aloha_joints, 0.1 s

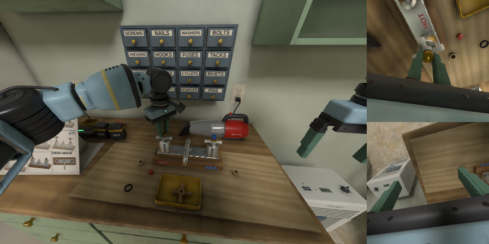R joints 140 58 -88 109 -68 108 -126, 425 -301 245, -1 0 -100, 0 100 0, 110. L joints 127 25 -93 77 101 -95 105, 573 142 152, 0 1 -100, -80 60 0, 20. Torso joints 434. Base. Head 7 32. Camera 188 11 456, 84 11 -54, 12 -99 0
[2.212, 0.430, -1.628, 1.342, 1.757, -1.662, 1.838, 0.18, 2.440, 1.019, -1.538, 1.901, -1.188, 1.887, -2.197, 1.00, 0.434, 0.000, 0.000, 0.000, 0.125, 0.567]

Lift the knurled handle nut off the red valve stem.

[2.214, 0.429, -1.628, 1.338, 1.760, -1.666, 2.106, 0.00, 2.440, 1.019, -1.538, 1.901, -1.187, 1.887, -2.197, 1.00, 0.434, 0.000, 0.000, 0.000, 0.126, 0.566]
